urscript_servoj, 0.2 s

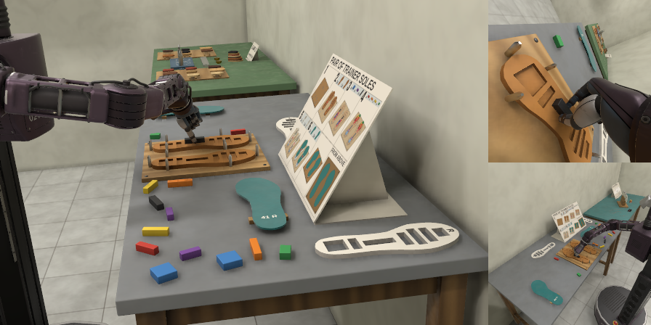R joints 77 -13 -93 78 71 -46 -21, 391 305 36, 32 11 -94, -32 95 0, 5, tips 13 26 105, 13 51 105, 5 38 52, -8 36 47, -18 35 43. Torso joints 605. Base. Camera 825 -1136 502, -19 92 -34, 98 18 -5
servoj([1.3427, -0.2348, -1.6311, 1.3543, 1.2366, -0.8062, -0.3672])
rq_move(239)
set_thumb([0.013, 0.026, 0.105])
set_index([0.013, 0.051, 0.105])
set_middle([0.005, 0.038, 0.052])
set_ring([-0.008, 0.036, 0.047])
set_little([-0.018, 0.035, 0.043])
set_torso([0.605])
set_base([0.000, 0.000, 0.0000])

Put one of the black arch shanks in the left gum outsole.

servoj([1.3395, -0.2305, -1.6307, 1.3560, 1.2372, -0.8025, -0.3704])
rq_move(228)
set_thumb([0.013, 0.023, 0.105])
set_index([0.013, 0.054, 0.105])
set_middle([0.005, 0.037, 0.053])
set_ring([-0.008, 0.034, 0.047])
set_little([-0.018, 0.034, 0.043])
set_base([0.000, 0.000, 0.0001])
